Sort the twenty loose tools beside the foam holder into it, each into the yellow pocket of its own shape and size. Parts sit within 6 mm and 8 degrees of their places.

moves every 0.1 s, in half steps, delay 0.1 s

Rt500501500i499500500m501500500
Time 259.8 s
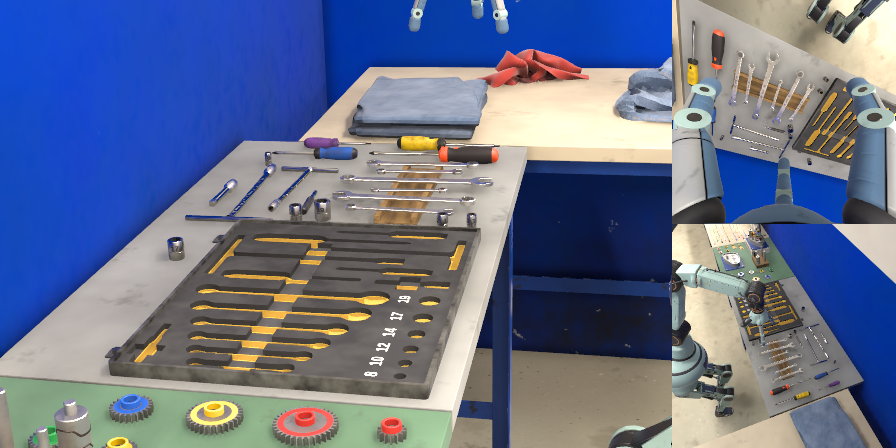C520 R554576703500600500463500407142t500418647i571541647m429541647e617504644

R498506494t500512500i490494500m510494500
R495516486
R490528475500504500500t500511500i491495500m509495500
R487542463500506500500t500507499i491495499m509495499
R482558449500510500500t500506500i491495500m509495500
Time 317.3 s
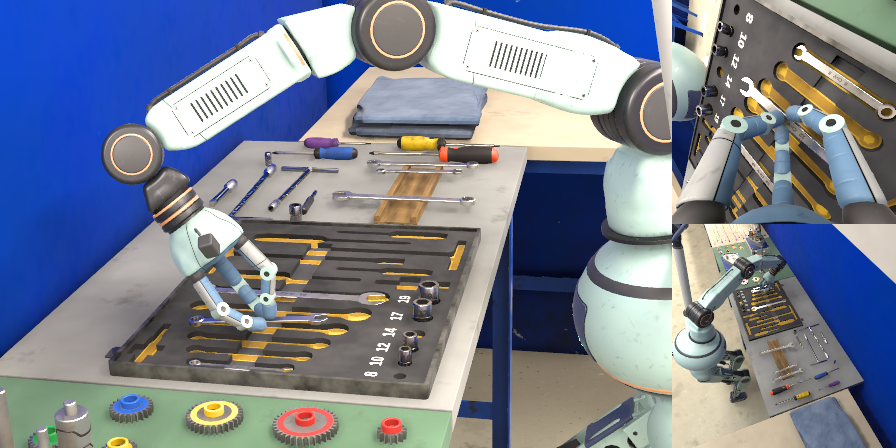C520 R477640568557581486421559519008t500492644i512504647m487505647e519559598

R501514502500500507500t500501500i491498496m509498496
R501518502498502508500m509497496
R501518502498502508500t500501499i492498496m508498496
R499516503i493498497
R500512500i495499498m505499498
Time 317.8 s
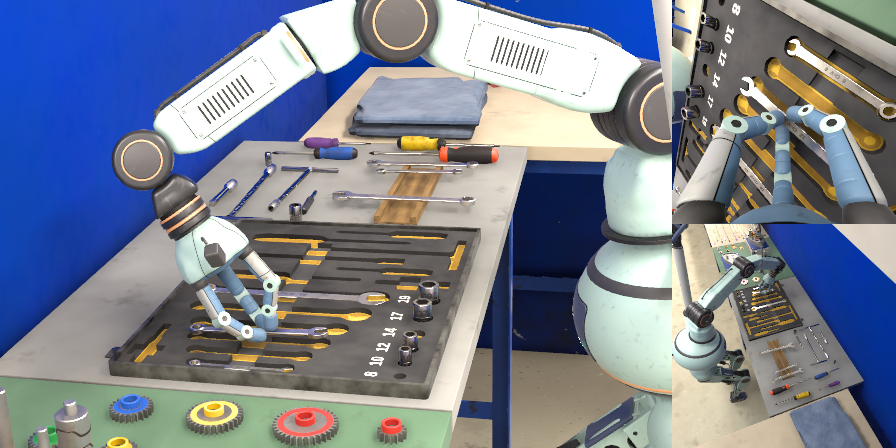C520 R476644568552584485418554519008t500492645i512505647m487505647e520557599

R500510500i498500499m502500499
R500506500t500499501i501501500m499501500
R500504500t500496501i502502500m497503501
Rt500494501i504503500m495504501
Rt500492501i504505500m494506501
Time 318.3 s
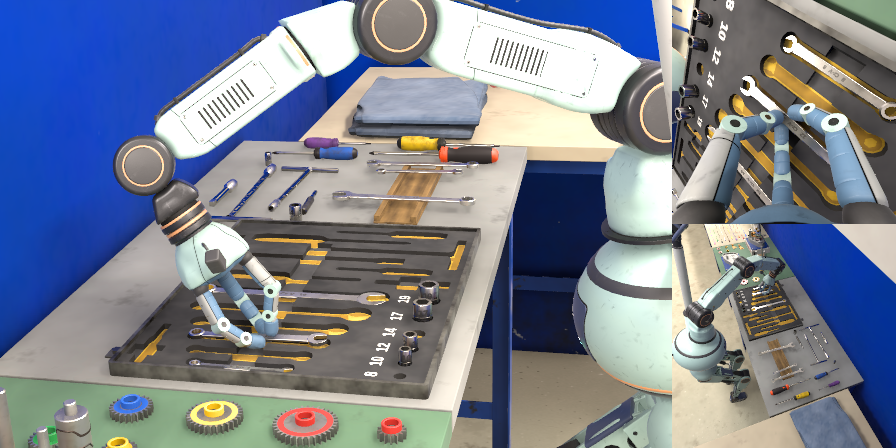C520 R476646568552584485418554519011t500490645i515506647m486504646e520558599

Rt500493501i503504500m494507501
Rt500495501i501503500m499503500
R500498500m499503500
R500486500
R502470503t500497500i502502500m498503500
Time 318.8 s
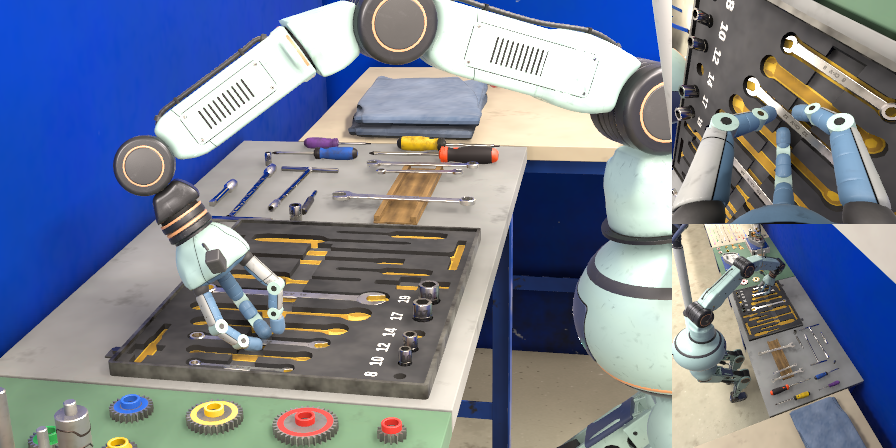C520 R476646568552584485418554519023t500481646i517510647m482510647e520557599

R510454525i502501500m499501500
R520446551
R534456586
R545474609
R551490620
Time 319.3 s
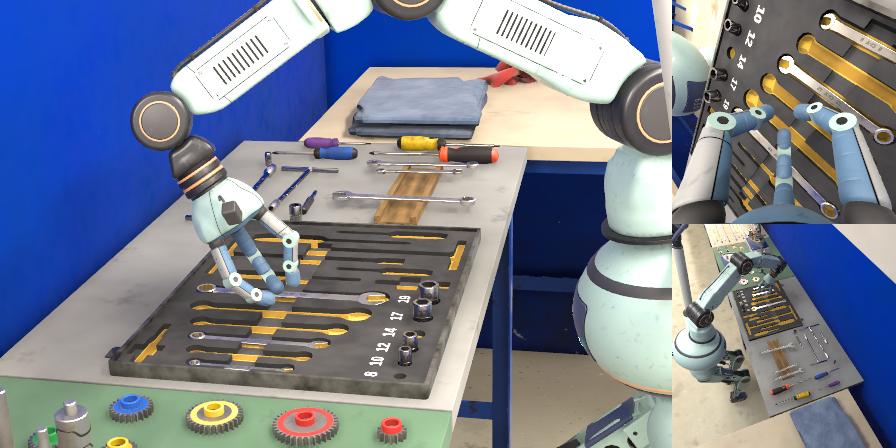C520 R482635582552584485418554519028t500479646i519511647m481511646e525545605

R552498622502500499500
R551500620
R551500620502500499500
R551500625
R550500623
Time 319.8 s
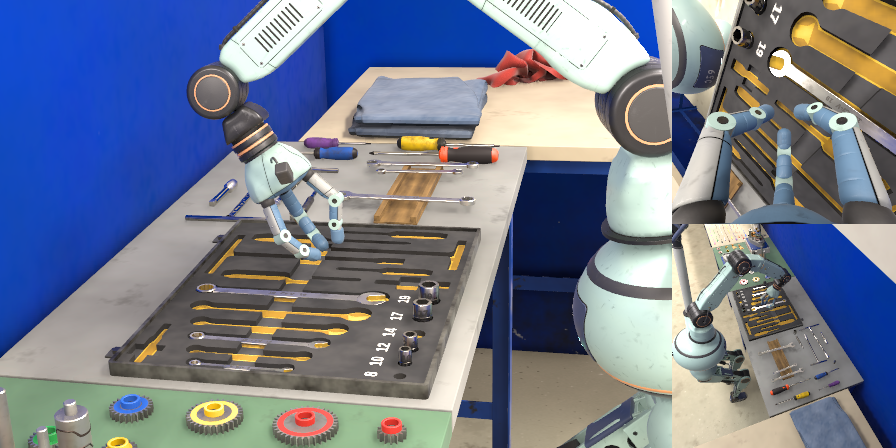C520 R496634615552584485418554520028t500479646i519511647m481511646e533532621

R550500623502500499500
R551500625
R550500623
R550502623
R552502622503500498500
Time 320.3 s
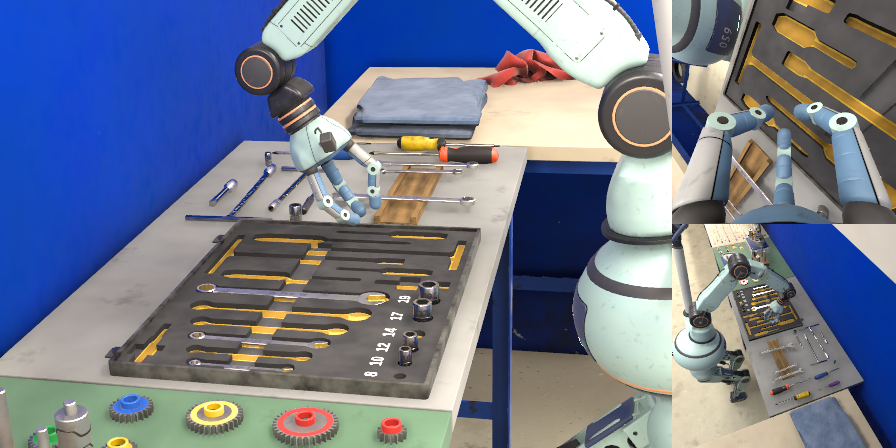C520 R510634649552584485418554520028t500479646i519511647m481511646e541527635

R550500623
R550500623
R549502622503500501500
R544506611
R540508598
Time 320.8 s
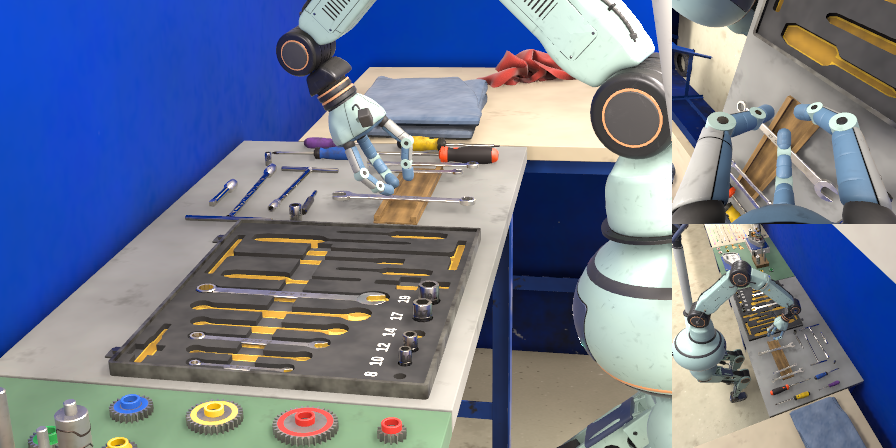C520 R524634681552584485419554522028t500479646i519511647m481511646e546527649

R528510573
R516510545
R507506522
hold
hold
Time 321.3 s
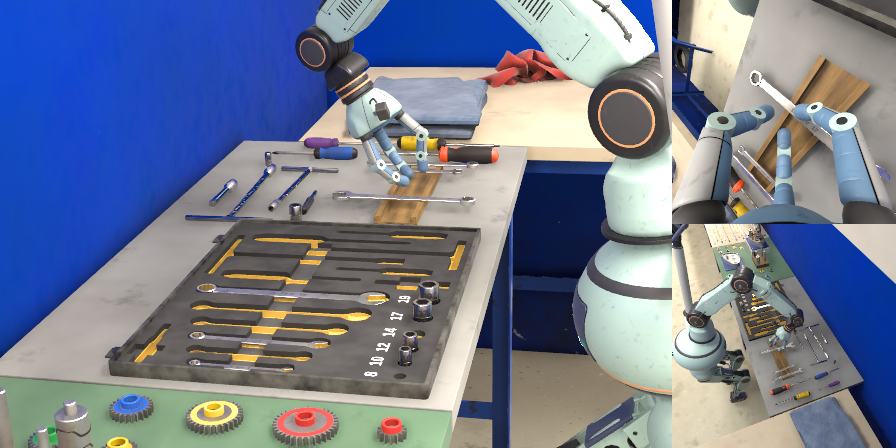C520 R530636695552584486419554522028t500479646i519511647m481511646e547531658

hold
R500512500
R500524500
R501532497
R501534497
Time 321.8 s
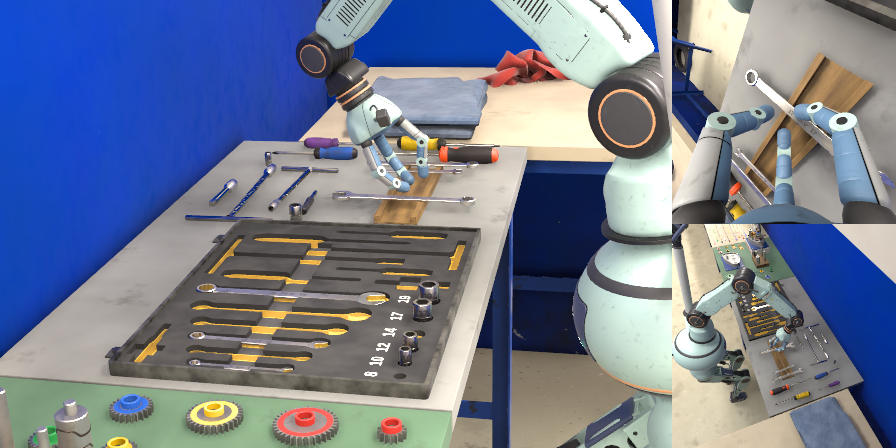C520 R530640695552584486419554522028t500479646i519511647m481511646e546532658

R500530500
R500522500t500504500i495497500m504497500
R500512500
R500506500t500504500i495497500
Rt500504501i495497500m505498500
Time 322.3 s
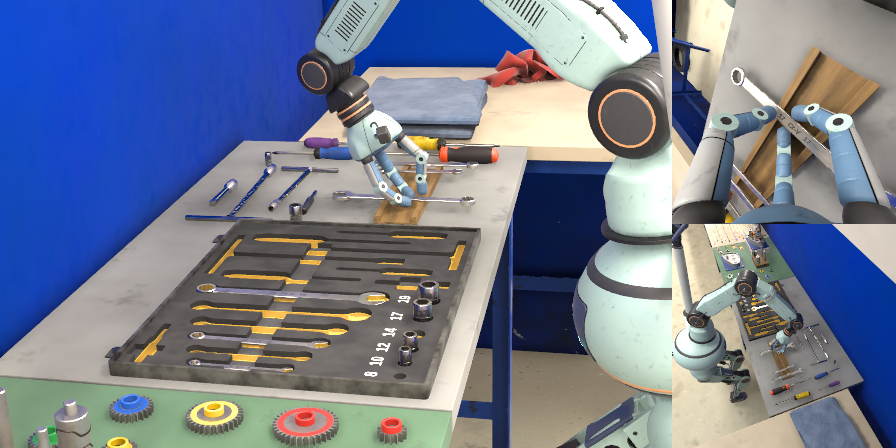C520 R530646695552584486419554522021t500482646i516509647m484509647e544535660

Rt500504500i499500499m500501500
Rt500502499i495498497m504498498
Rt500503497i491496495m508496496
Rt500505497i488494494m512494494
Rt500505497i488494494
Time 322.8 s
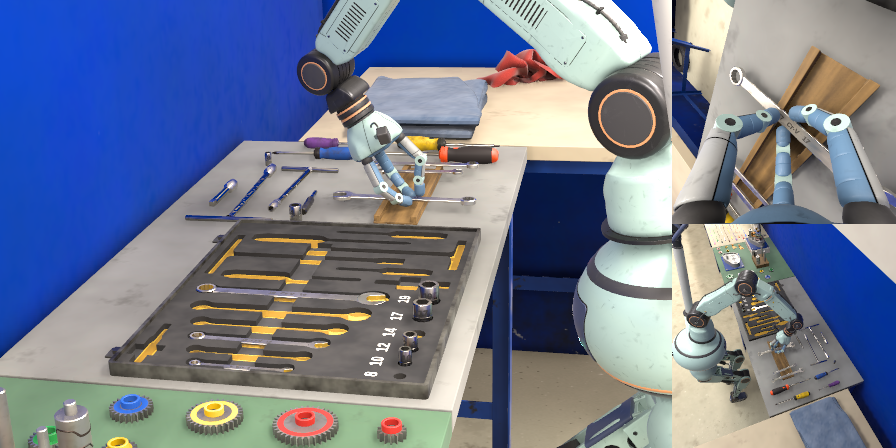C520 R530646695552584486419554522015t500487645i514507646m485507646e544535660

hold
R500494500t500501499
R500480500
R496462491500496500500
R485450471500488500500
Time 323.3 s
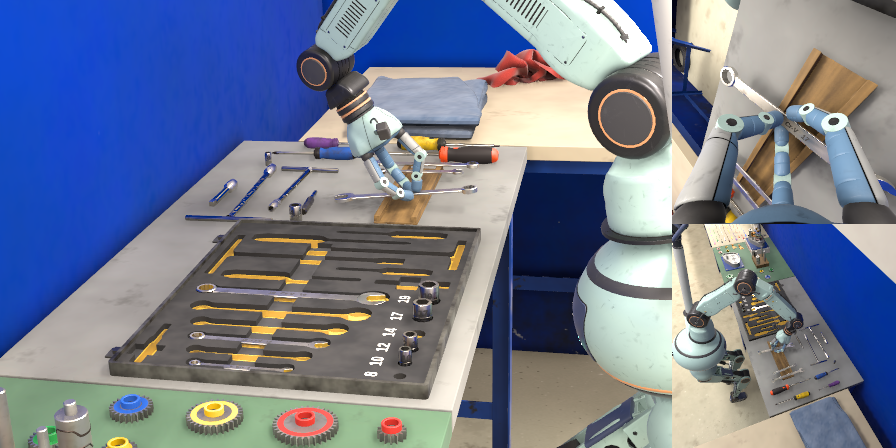C520 R530643695552584486419554522011t500490643i514504646m485505646e545534659

R476450451502472499500
R467464433502452499500
R462478422499438498500
R462490419499434498500
R462496422500434500500
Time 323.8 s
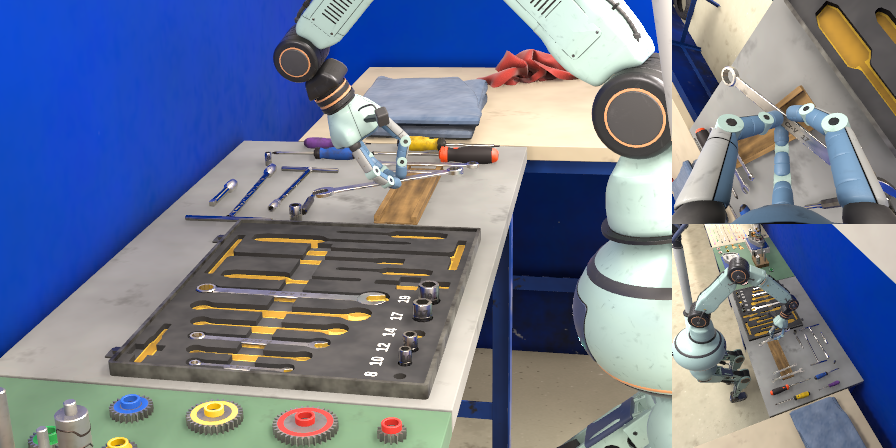C520 R521633677554584512418555483011t500490643i514504646m485505646e546524641

R462498422500434500500
R462500419499432498500
R464500418497434499500
R466500422498436501500
R463498421500432500500
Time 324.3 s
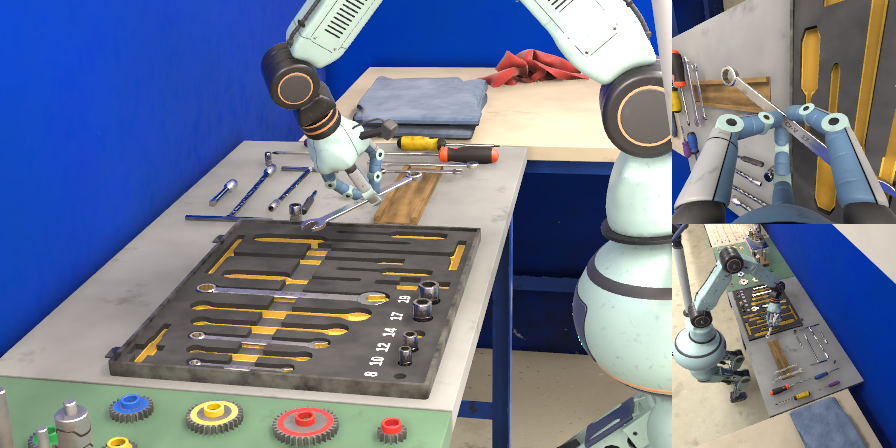C520 R511633658539583539441555442011t500490643i514504646m485505646e546520628

R463498421500432500500
R464500423498434501500
R466500422498434501500
R467500423500434500500
R464498423500432500500
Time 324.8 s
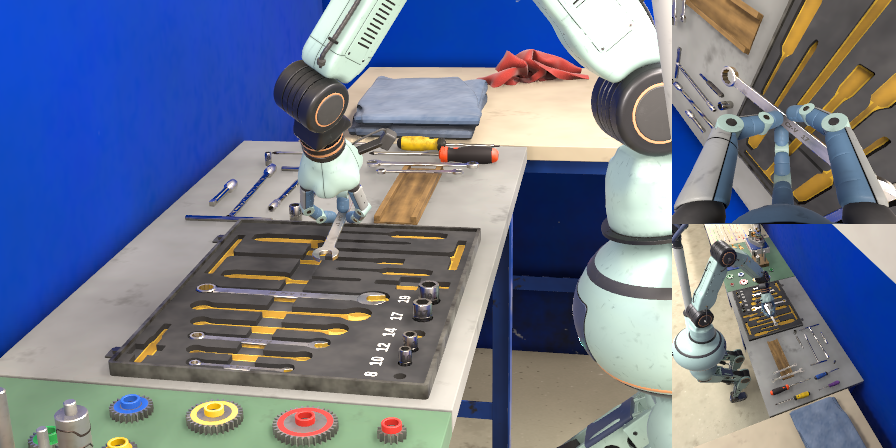C520 R500633637508583555487556418011t500490643i514504646m485505646e550516615

R464500423500432500500
R465500424498434501500
R467500426498434501500
R465498427498432501500
R464500425500432500500
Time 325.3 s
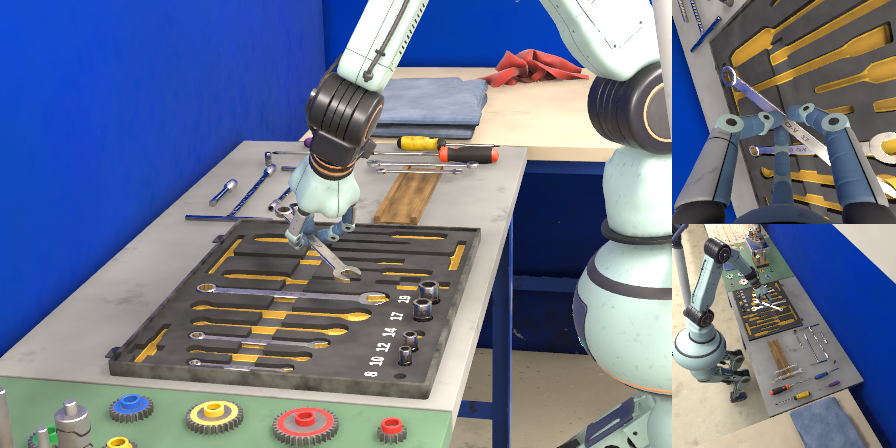C520 R490633617473583550538556427011t500490643i514504646m485505646e555514609

R464504425501432502500
R464508430499434503500
R465512434498436501500
R470518445498444501500
R477524460498454501500
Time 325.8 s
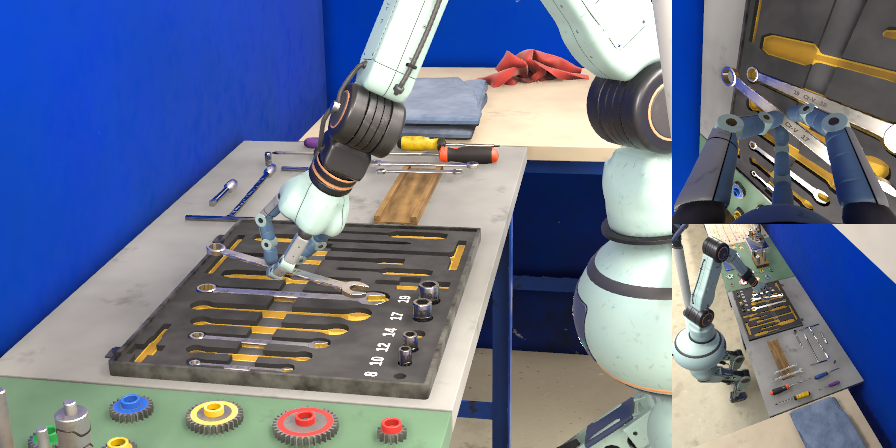C520 R479635596448582525573558464011t500490643i514504646m485505646e555514606

R487524477500468500500
R494520492500480500500
hold
hold
hold
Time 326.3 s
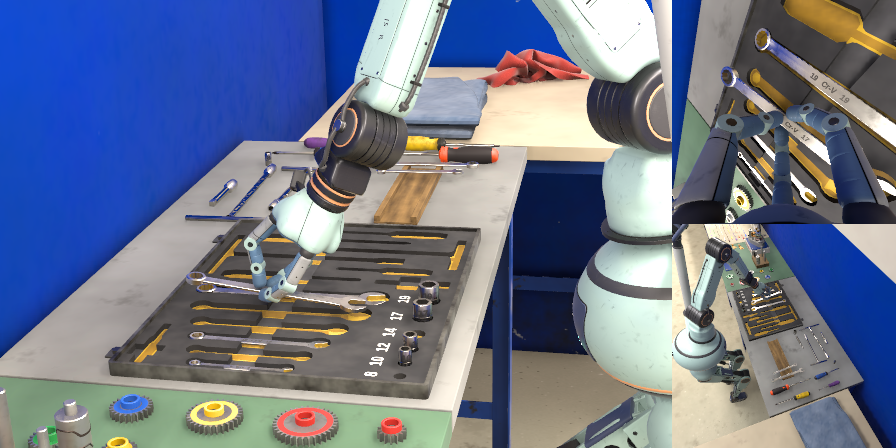C520 R476640591444582514579558481011t500490643i514504646m485505646e552516605

hold
hold
R501508502495500493500
R501516504492502488500
R501518504493504486500
R501518502493502486500
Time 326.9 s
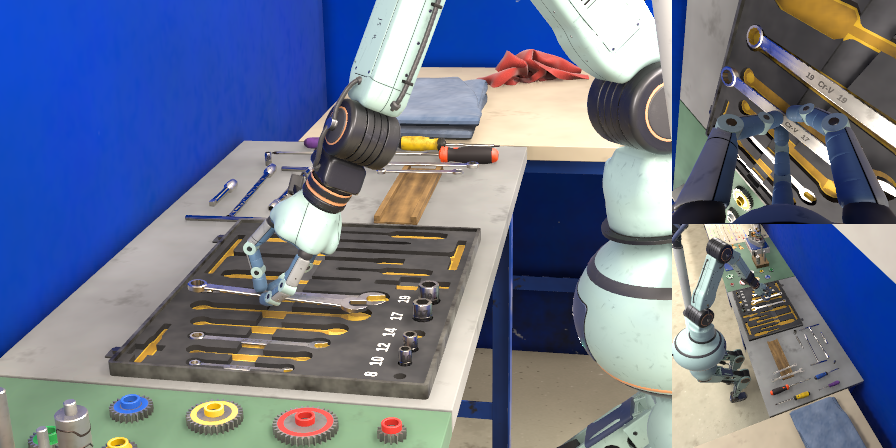C520 R476642592449585511582553478011t500490643i514504646m485505646e551516606

R500514500494500492500
R498512501
R500510500t500497502i493500497m508499497
R500506500t500492503i499503499m501503499
R500504500t500489504i504506501m497505501
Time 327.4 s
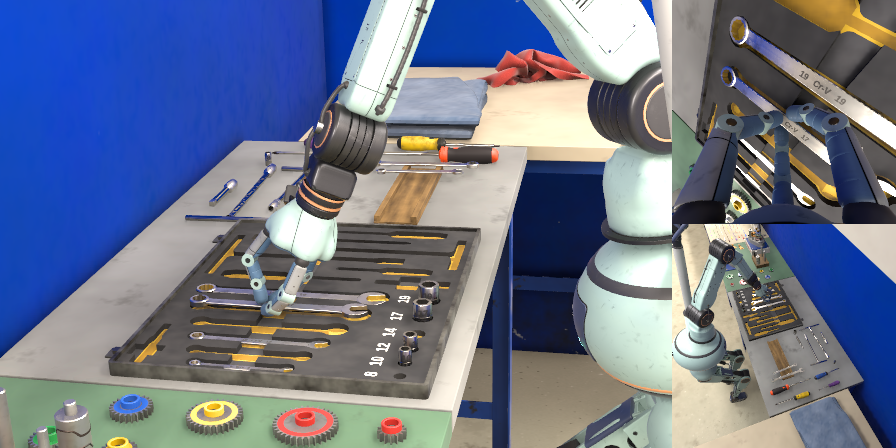C520 R476646592453588509585548476011t500489643i514504645m485505646e549518606

Rt500491503i505507502m497505501
Ri506508502m498504500
Ri503504501
R502498499
R502486499i502503501
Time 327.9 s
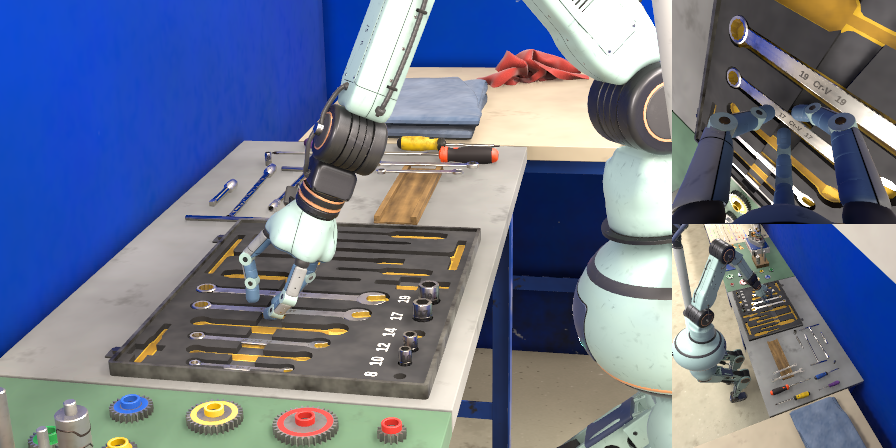C520 R476646592453588509585548476025t500479647i517509646m482511646e548518606

R501470504499502498500t500499500i503503501m499501501
R500454529498506497500i502501500m499500500
R502446557495510496500i501500500
R504460584489520491500i500499500
R504478609484530487500
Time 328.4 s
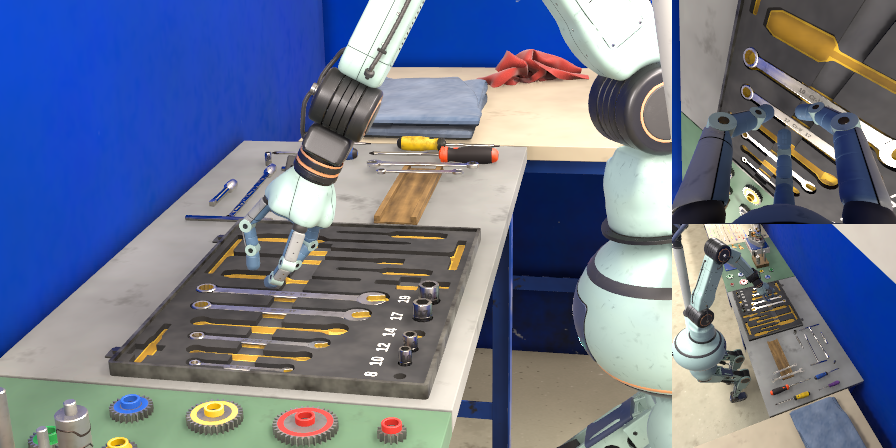C520 R477636600456589509584544469029t500478647i520512647m481512646e555513611

R503490621483536485500
R504494630482538484500
R505498632483540482500
R504500630485540481500
R506500629488540482500
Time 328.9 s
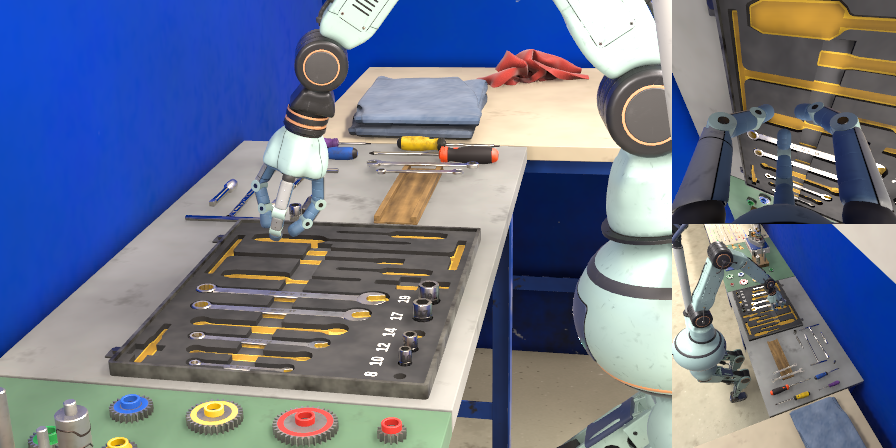C520 R479634634473596505573524436029t500478647i520511647m481511646e557512623

R505500632488542482500
R505502632489542481500
R504504630492542481500
R503508619495538482500
R504516609496534483500
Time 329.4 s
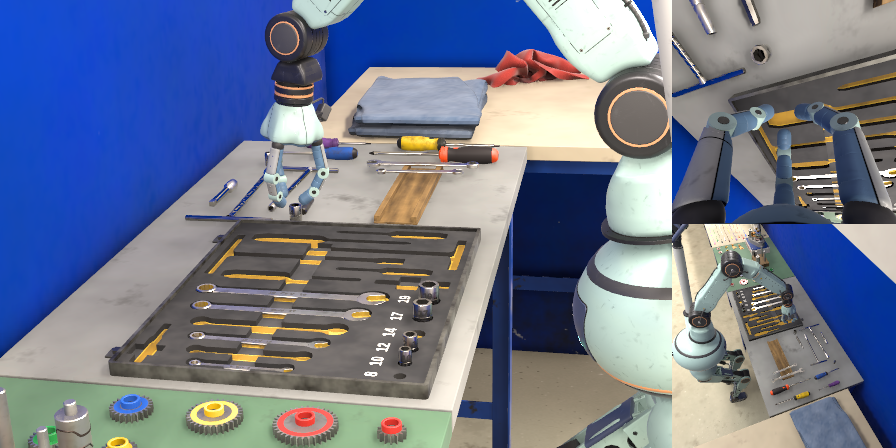C520 R481634670491600501545505411029t500478647i520511647m481511646e550519637

R504522577498526487500
R502526542502518492500
R501518519502510496500
hold
hold
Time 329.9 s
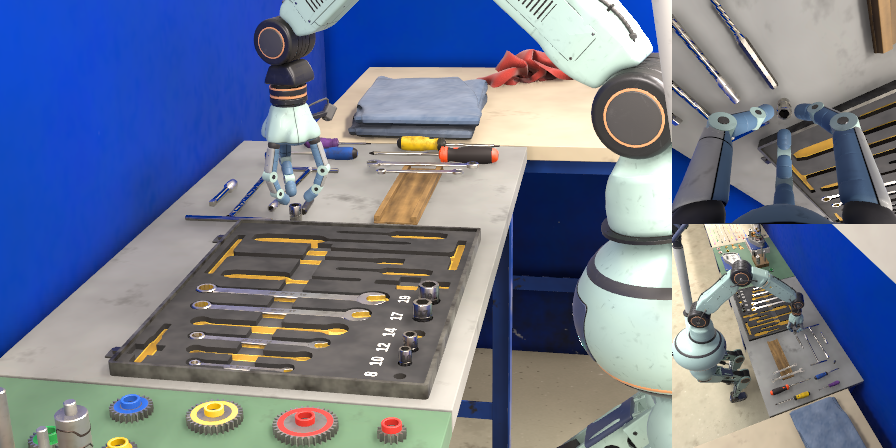C520 R482640685500600500528500404029t500478647i520511647m481511646e544528647

hold
R499514498
R499526498
R499530498
R501526497t500506500i495497500m504498500
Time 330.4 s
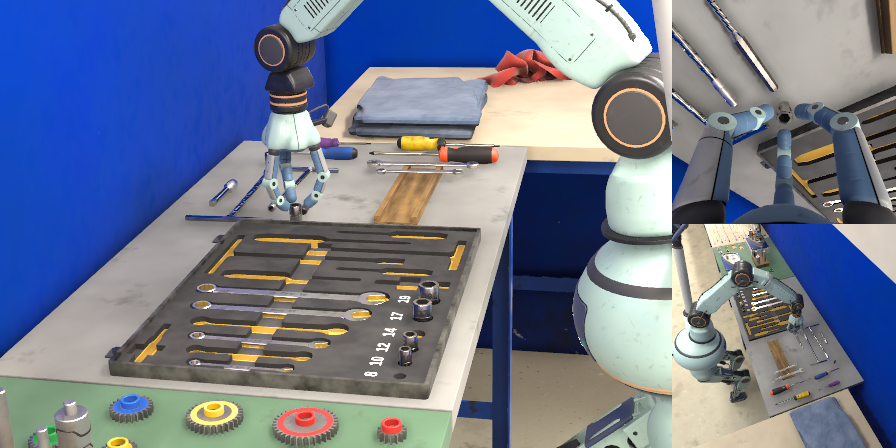C520 R482643684500600500529500404029t500478647i520511647m481511646e543530648

R502516499
R500506500t500506500m504498500
Rt500506499i495497499m504497500
Rt500506499i495497499m504497500
Rt500501500i499499500m500499500
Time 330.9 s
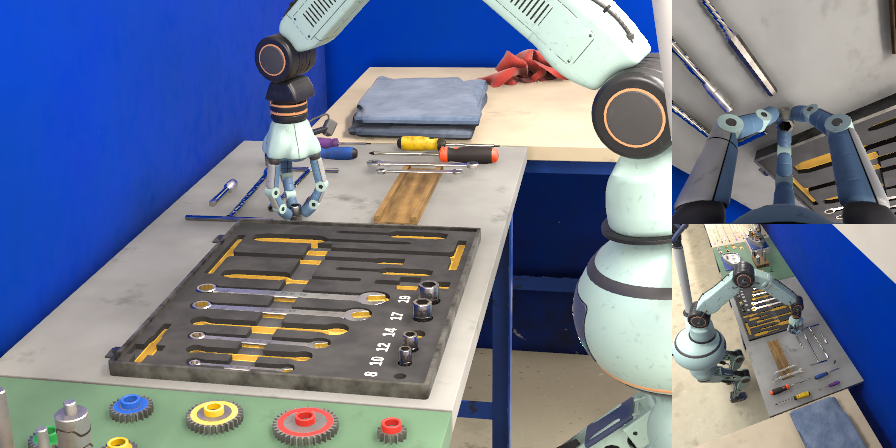C520 R482646684500600500529501404018t500485647i515509647m485509647e541531648

Rt500504498i494496497m505497497
R500498500t500508496i489493494m511494494
R500486500t500512494i486491492m514492492
R501470497
R506452484m513493493
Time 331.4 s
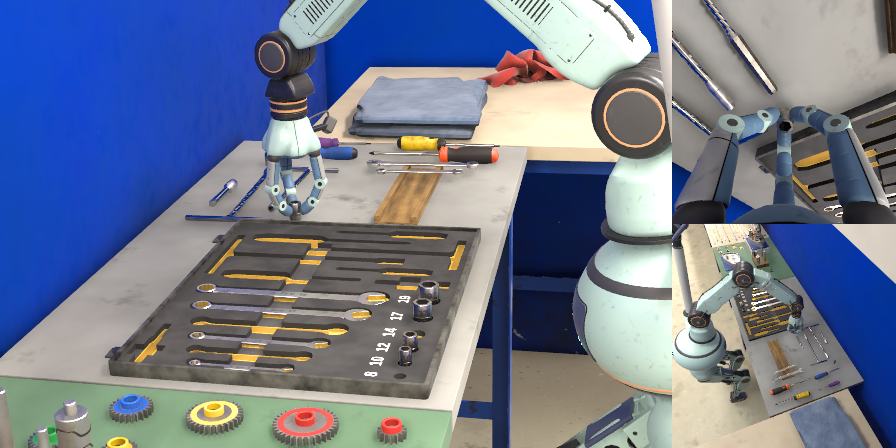C520 R482644684500600500529500404015t500486647i514508647m486508646e542531648

R512440465
R526446432
R536464403
R542480387
R542492384
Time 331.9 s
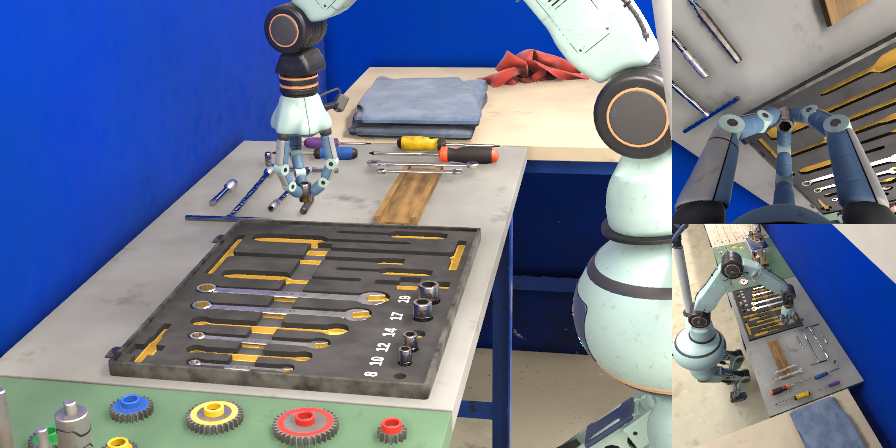C520 R488632667499600501529501404015t500486647i514508647m486508646e551519639

R542498384
R541500383
R543500381
R543500381
R543500381
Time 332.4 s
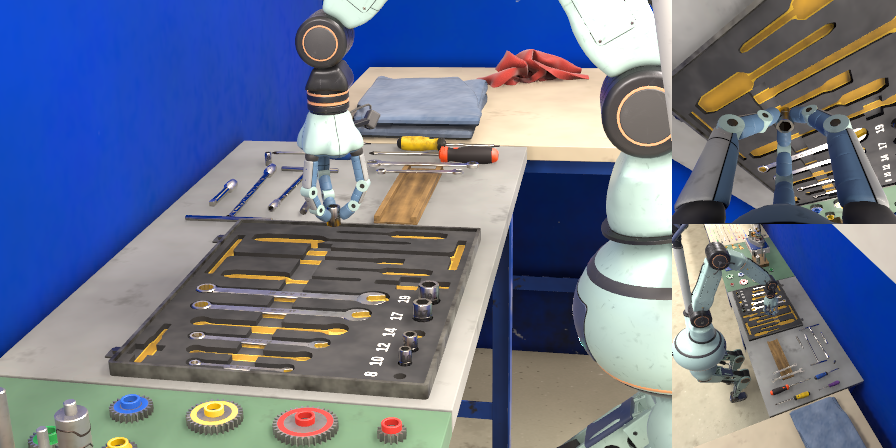C520 R500631635499600501529501404015t500486647i514508647m486508646e561510626

R542500384
R541500383
R543500381
R541500383
R541502383
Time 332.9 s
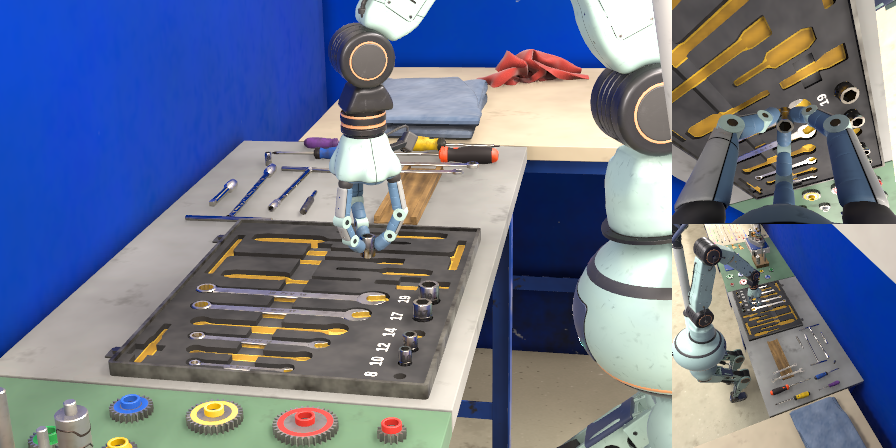C520 R511631603499600501528501404015t500486647i514508647m486508646e569506618

R543504381
R541508383
R536516396
R529526415
R518532444
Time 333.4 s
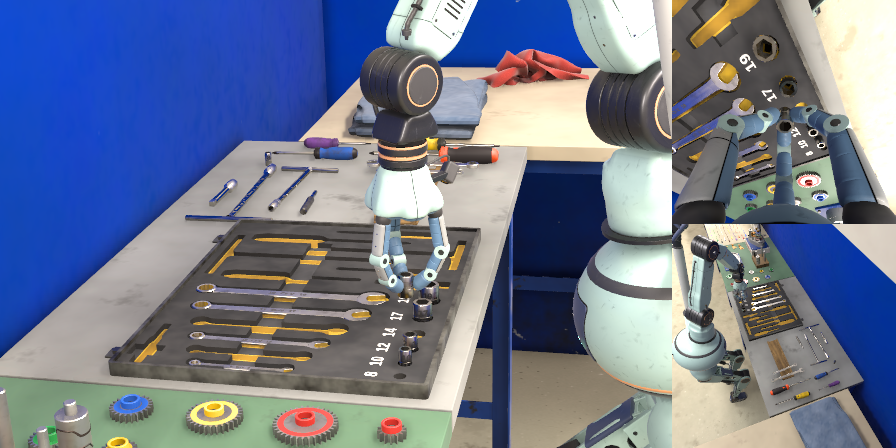C520 R522634573499600501528501404015t500486647i514508647m486508646e569506609

R509530470
R502518489
hold
hold
R500500500
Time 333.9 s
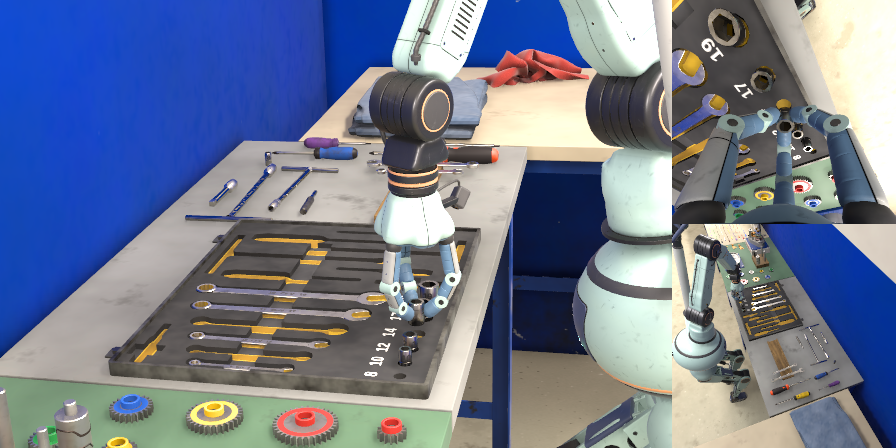C520 R524639567500600500528500404015t500486647i514508647m486508646e564509604

R500502500
R499510503499500498500
R499518506
R501518504
R501516502
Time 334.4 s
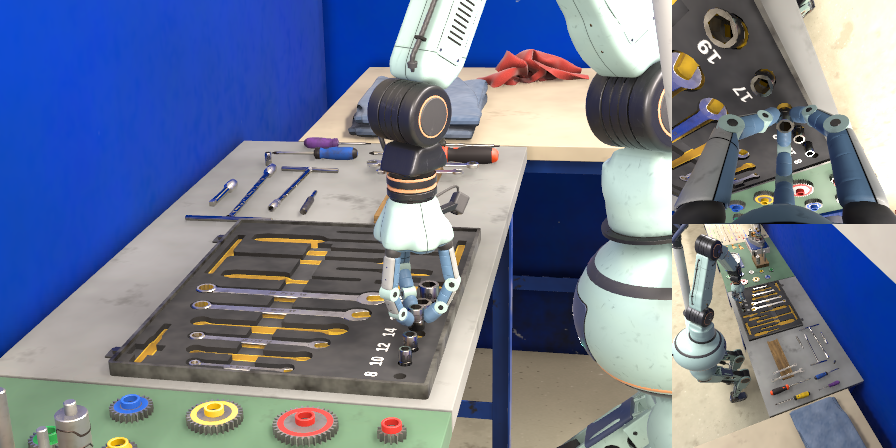C520 R524642568500600500528500404015t500486647i514508647m486508646e563510603

R500514500
R500512500t500508496i490493494m510496495
R500510500t500503499i497498499m503498499
Rt500499500i501501500m499500500
Rt500497500i503502500m497501500
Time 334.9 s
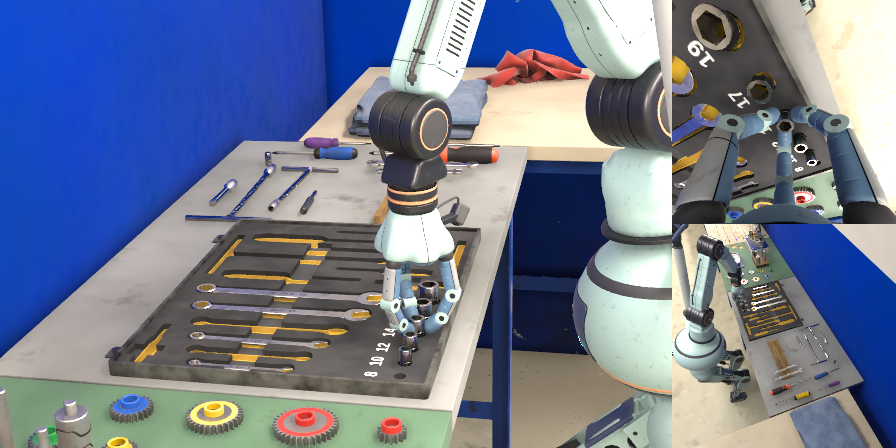C520 R524645568500600500528500404016t500486647i514508647m485509646e561511602

Rt500495500i504502500m496502500
Rt500490500i507504500m493504500
Rt500493500i505502500m495503500
Rm498501500
R500498500i501500500
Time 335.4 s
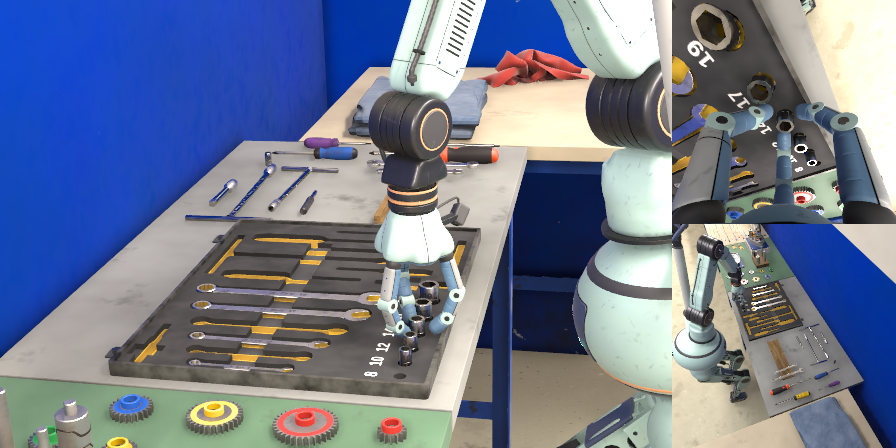C520 R524645568500600500528500404032t500476647i521512647m479512646e561511602

R500486500
R498472504t500504500i496498500m504498500
R491462523t500501500i499499500m501500500
R484456547501500497500t500505498i494497497m505497498
R473466581500498493500t500502500i498499500m502499500
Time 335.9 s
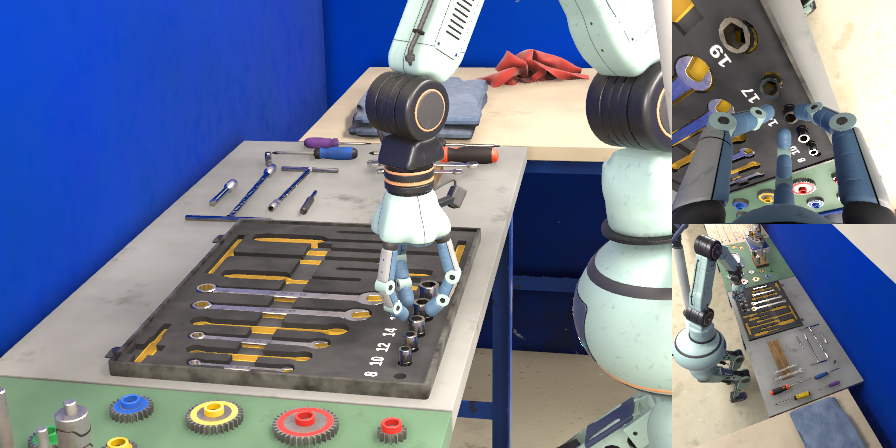C520 R523638572500600500529500404028t500478647i519511647m481511646e564509605

R464482604498498489500t500504499i495497498m504497499
R462492615499498488500t500507498i491495497m508495497
R466498620499498488500t500499500i501501500m499500500
R472500623499498488500t500498501i503502501m498501501
R477502627499500488500i505503503
